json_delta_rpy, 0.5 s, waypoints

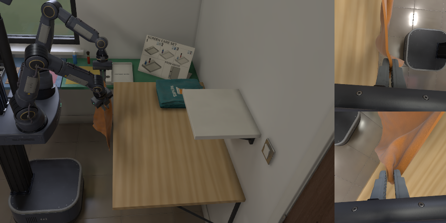R 455 -108 1053, 14 31 -94, 75 59 31, 13. L 439 83 1096, 0 -36 -93, -100 1 -1, 4. Base. Camera 531 -1453 2172, 15 75 -64, 99 -13 9

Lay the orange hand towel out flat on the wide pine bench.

{"right": {"position": {"x": -18.6, "y": 20.6, "z": -44.8}, "rotation": {"roll": 11.1, "pitch": 11.0, "yaw": -10.0}, "grip": 0.08}, "left": {"position": {"x": -14.5, "y": 14.5, "z": 0.2}, "rotation": {"roll": 8.8, "pitch": 0.3, "yaw": 0.1}, "grip": 0.05}, "base": {"forward": -0.2, "left": -0.2, "turn_left": 0.0}}
